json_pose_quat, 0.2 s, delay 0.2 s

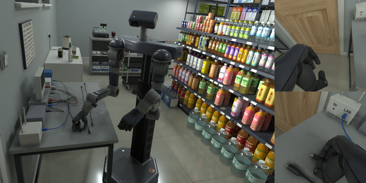R 507 -52 -6, 11 35 -93, 96 -28 1, 0, tips 19 36 104, 19 57 106, 7 44 70, -10 40 62, -21 40 56. L 439 270 154, 0 -34 -94, -100 0 1, 9, tips 18 -30 106, 18 -64 108, 6 -44 74, -10 -40 66, -21 -40 59. Base. Camera 1132 901 752, -72 -59 -37, -66 74 10
{"right": {"position": [0.507, -0.052, -0.006], "rotation": [0.108, -0.785, -0.591, -0.151], "gripper": 0.000, "thumb": [0.019, 0.036, 0.104], "index": [0.019, 0.057, 0.106], "middle": [0.007, 0.044, 0.070], "ring": [-0.010, 0.040, 0.062], "little": [-0.021, 0.040, 0.056]}, "left": {"position": [0.439, 0.270, 0.154], "rotation": [0.125, 0.698, -0.695, 0.122], "gripper": 0.009, "thumb": [0.018, -0.030, 0.106], "index": [0.018, -0.064, 0.108], "middle": [0.006, -0.044, 0.074], "ring": [-0.010, -0.040, 0.066], "little": [-0.021, -0.040, 0.059]}, "base": [0.000, 0.000, 0.000]}

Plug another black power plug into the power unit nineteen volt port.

{"right": {"position": [0.505, -0.053, 0.015], "rotation": [0.110, -0.786, -0.590, -0.147], "thumb": [0.020, 0.051, 0.097], "index": [0.022, 0.042, 0.098], "middle": [0.007, 0.044, 0.066], "ring": [-0.010, 0.040, 0.059], "little": [-0.021, 0.040, 0.053]}, "left": {"position": [0.440, 0.270, 0.154], "rotation": [0.125, 0.698, -0.695, 0.121], "little": [-0.022, -0.040, 0.059]}}
